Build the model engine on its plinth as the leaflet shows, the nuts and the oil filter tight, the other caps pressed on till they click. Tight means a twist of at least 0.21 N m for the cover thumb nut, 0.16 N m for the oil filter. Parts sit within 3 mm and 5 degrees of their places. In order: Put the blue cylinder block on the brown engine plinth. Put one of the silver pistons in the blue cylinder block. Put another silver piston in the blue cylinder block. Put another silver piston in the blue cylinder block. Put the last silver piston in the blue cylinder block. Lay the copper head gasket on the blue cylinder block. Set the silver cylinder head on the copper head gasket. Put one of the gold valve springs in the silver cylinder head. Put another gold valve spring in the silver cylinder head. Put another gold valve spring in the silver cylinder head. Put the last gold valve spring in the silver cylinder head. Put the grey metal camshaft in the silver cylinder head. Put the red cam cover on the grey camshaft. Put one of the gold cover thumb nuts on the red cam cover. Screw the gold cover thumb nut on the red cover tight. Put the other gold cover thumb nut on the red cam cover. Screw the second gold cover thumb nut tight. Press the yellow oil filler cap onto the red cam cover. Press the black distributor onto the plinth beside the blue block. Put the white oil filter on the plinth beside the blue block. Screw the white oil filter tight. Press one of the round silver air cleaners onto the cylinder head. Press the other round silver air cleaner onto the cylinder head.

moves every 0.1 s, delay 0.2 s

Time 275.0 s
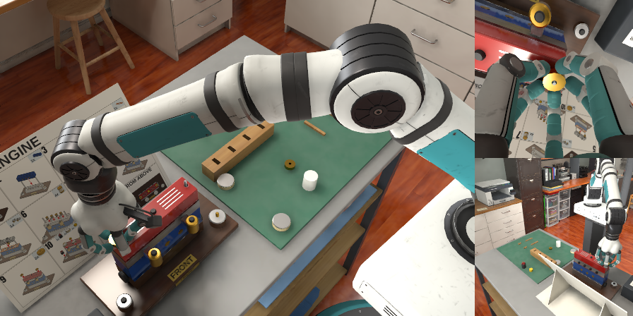C551 R445689359500600500403500476029t500477646i521490646m515517646r487518646l478495646e540588355

hold
Ri500501500l500499500
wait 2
Rt500505499i497501500m497497500r502497500l503501500
Rt500508499i493502500m495495500r504494500l507502500
Rt500510500i490503500m494492500r506492500l509503500
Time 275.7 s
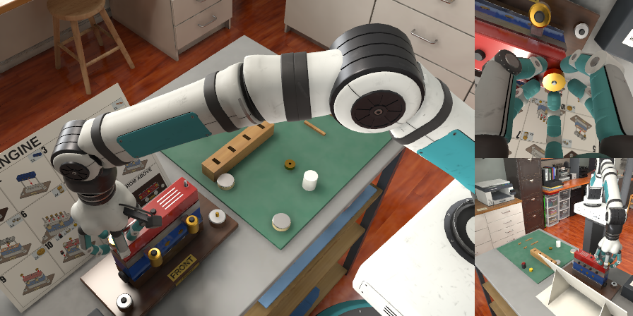C551 R445689359500600500403500476034t500475647i525492646m515520647r485521647l476492646e540588355

Rt500504500i495502500m496495500r503495500l505501500
Rt500499500i500500499m499499500r503495500l501500500
Rt500506496i492503495m495493495r505493495l508502495
R502499500t500512494i484505492m490487491r509488492l515505492
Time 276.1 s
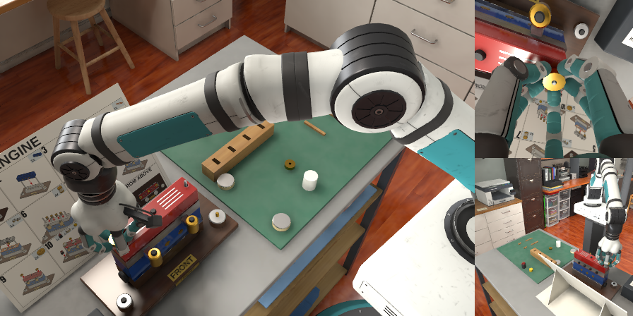C551 R445689359500600500403500476023t500480647i520493647m512516648r489515648l481494647e540588355

Ri484505492r508489491
Rm491488492r508489492l514504493
Rl514503493
R502498500500504500500i486503493
R502498500500512500500
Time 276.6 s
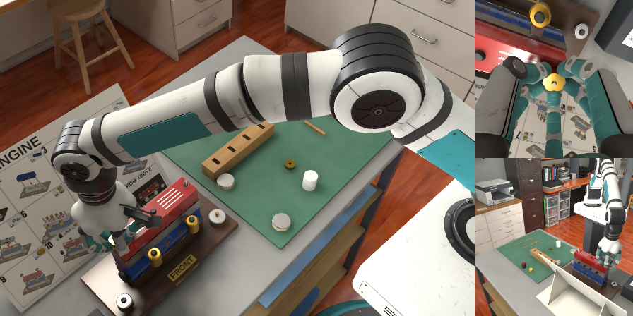C551 R445689359500600500403500476021t500482647i519495647m511515647r489515647l482495646e540588355

R502498500500518500500
R502498499500521501500t500512494i484505491m488487490r509487491l516502491
R502498499500521501500t500513493i482507490m486486489r509485490l518501490
R502498499500520500500t500515492i481509489m483486488r508482489l520500489
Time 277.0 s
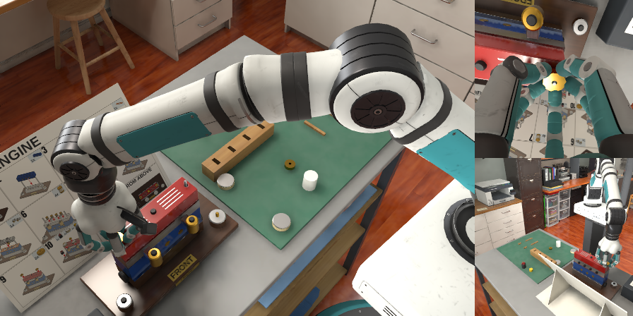C551 R445689359500600500400500503021t500482647i518492646m514513647r492516646l482497646e540588355

R501498499500520500500i482510489m481487487r506481489l520499489
R501498499500521500500t500514492r505480489l519500490
R501498500500521500500i485512490m479489488r504479489l519499490
R501498501500521500500i487514491l521498489
